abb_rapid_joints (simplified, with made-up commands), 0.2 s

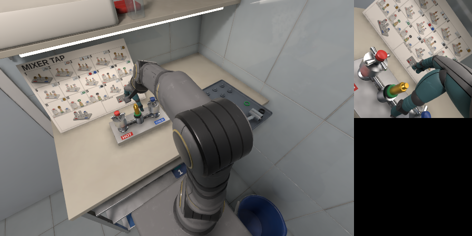R joints 41 -4 33 115 22 34 -31, 481 -5 139, 0 0 -100, 99 16 1, 81, tips 13 -10 104, 20 88 105, 5 89 105. Torso joints 464. Base. Head -34 50. Camera 3 115 592, 53 -36 -76, -56 -83 0
MoveAbsJ [41.0,-4.1,33.3,114.9,22.1,34.3,-30.8], v10, fine, tool0;
g_MoveTo 80.6;
Set_thumb [13.1,-9.6,103.5];
Set_index [19.9,88.1,104.5];
Set_middle [5.4,88.8,105.2];
Set_torso [463.6];
Set_base [0.0,0.0,0.0];
Set_head [-34.4,49.9];

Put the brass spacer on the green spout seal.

MoveAbsJ [41.2,-5.8,32.3,114.2,23.2,36.8,-31.7], v40, fine, tool0;
g_MoveTo 62.0;
Set_thumb [13.1,3.4,104.5];
Set_index [19.9,74.1,105.5];
Set_middle [5.4,76.8,105.2];
Set_base [0.0,0.1,0.0];
Set_head [-34.5,50.0];
